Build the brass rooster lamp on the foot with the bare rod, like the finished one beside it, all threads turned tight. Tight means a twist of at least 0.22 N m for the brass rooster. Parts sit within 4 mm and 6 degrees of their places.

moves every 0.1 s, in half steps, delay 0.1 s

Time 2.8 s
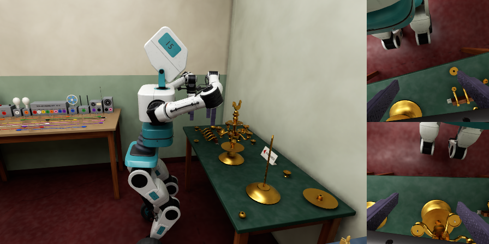C520 R545607550500600500494500600128e533553477 L518620608500600500494500600128e513561683

hold
R502504484 L502500516
R504510460 L506500542
R507516436 L507500568
R509520418 L509500586
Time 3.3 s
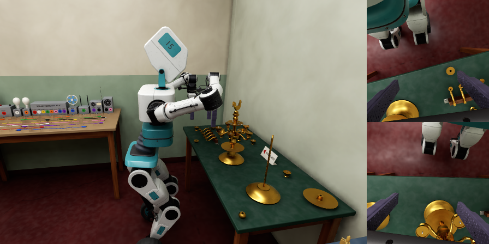C520 R546609542500600500494500600128e531556470 L519620617500600499494501600128e506565690

R511522408 L511500594
R511524406e453532428 L511500598
R511524408e449526436 L511500598
R509522410 L511500596
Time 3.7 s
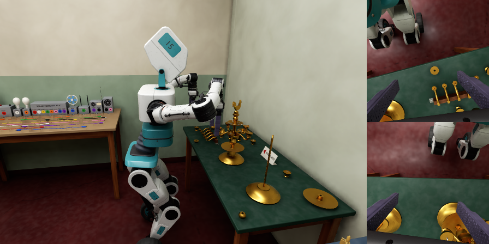C520 R548614522500600501494499600128e520563454 L521620638500600499494501600128e486573702

R509518422 L511500582
R506514440 L509500564
R504510464 L506500542
R502504484
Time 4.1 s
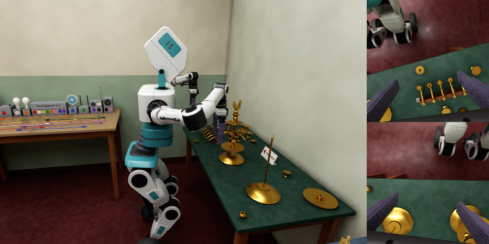C520 R549618509500600501494499600128e512568445 L523620652500600499494501600128e475577705

L502500504
hold
hold
hold
hold
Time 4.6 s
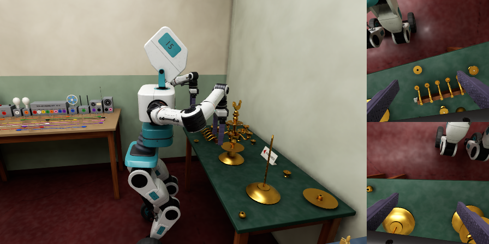C520 R549618508500600500494500600128e512568445 L523620652500600500494500600128e475577705

R500500506502500500500
R498498516506498502500
R496496528512496502500e500494502
R494492544518496504500e500492502
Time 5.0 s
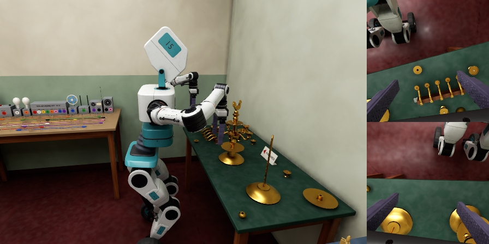C520 R549617512499600505493495600128e512568446 L523620652500600500494500600128e475577705

R492486558524494504500e504496504
R489478572530494506500e504494504
R487470584536494506500e502490504
R485458594540494506500e506494506
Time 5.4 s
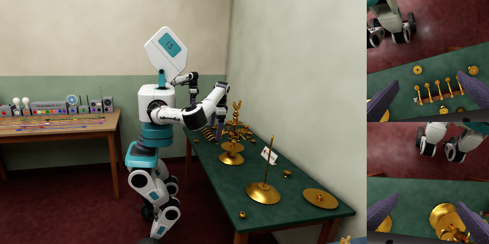C520 R547613527494596526489474596128e513566447 L523620652500600500494500600128e475577705

R483444604546494508500e506492506
R483428612552496510500e504488506
R485408616558498510500e504490506
R487388618562502511500e504488508
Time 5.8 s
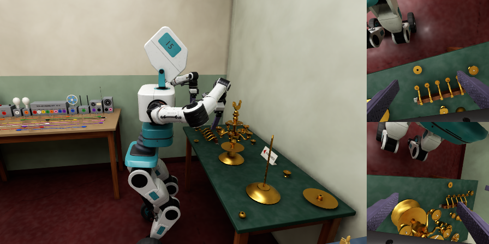C520 R543597551487580559489440579128e515564449 L523620652500600500494500600128e475577705

R493368614564506513500e504486508
R503350604568510515500e506490508
R517334592570514517500e506488508
R531322576570520519500e506486510
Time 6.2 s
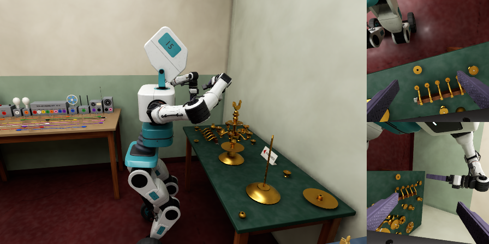C520 R543566574486541590501409542128e516560451 L523620652500600500494500600128e475577705

R548318558568526523500e506486512
R564320541566530527500e508484514
R580332525562534533500e508482516
R594350509556538538500e510478520
